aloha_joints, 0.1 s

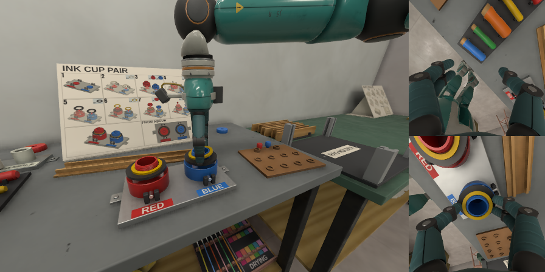R joints 89 55 -71 107 -93 88 -87, 452 -139 75, 2 -2 -100, 92 -38 3, 55, tips 0 -36 146, 12 36 147, -12 35 147. L joints 87 77 -62 120 -80 94 22, 397 242 152, -2 2 -100, 75 -66 -2, 81, tips 0 49 146, 12 -49 147, -12 -48 147. Torso joints 468. Base. Head -23 20. Camera 193 -37 208, 86 -37 -34, -40 -92 0
[1.522, 1.347, -1.078, 2.092, -1.402, 1.632, 0.388, 0.64, 0.000, 0.049, 0.146, 0.012, -0.049, 0.147, -0.012, -0.048, 0.147, 1.549, 0.962, -1.244, 1.865, -1.621, 1.533, -1.515, 0.43, 0.000, -0.036, 0.146, 0.012, 0.036, 0.147, -0.012, 0.035, 0.147, 0.468, 0.000, 0.000, 0.000, -0.408, 0.350]

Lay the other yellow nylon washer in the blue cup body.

[1.563, 1.353, -1.051, 2.074, -1.352, 1.679, 0.384, 0.65, 0.000, 0.050, 0.146, 0.012, -0.049, 0.147, -0.012, -0.048, 0.147, 1.557, 0.965, -1.238, 1.866, -1.610, 1.543, -1.506, 0.50, 0.000, -0.041, 0.146, 0.012, 0.040, 0.147, -0.012, 0.039, 0.146, 0.468, 0.000, 0.000, 0.000, -0.406, 0.350]
